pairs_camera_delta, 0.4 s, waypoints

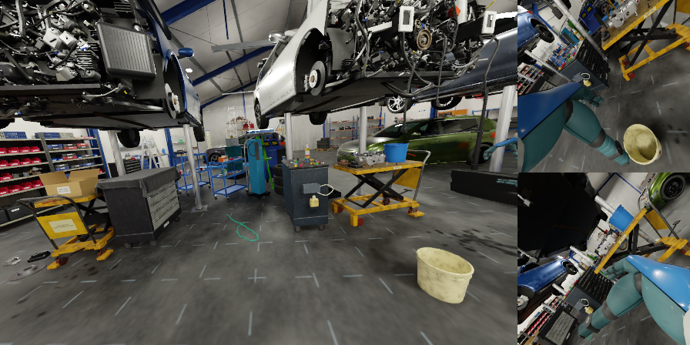R 1885 77 1303, -98 -10 17, 18 -21 96, 96, tips 15 -12 123, 21 105 124, 4 107 125. L 1583 -94 1127, 9 98 20, 53 12 -84, 96, tips 15 12 123, 21 -106 124, 4 -106 125. Base. Camera 494, -9 -98 -20

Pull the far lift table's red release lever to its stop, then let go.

R: position x=+1 y=+0 z=+1 rotation rx=-0.2 ry=-0.1 rz=-0.1 thumb thumb_x=+0 thumb_y=+0 thumb_z=+0 index index_x=+0 index_y=+0 index_z=+0 middle middle_x=+0 middle_y=+0 middle_z=+0 | L: position x=+0 y=+0 z=+1 rotation rx=+0.0 ry=+0.0 rz=+0.1 | base forward=-22 left=+45 turn_left=+0.0
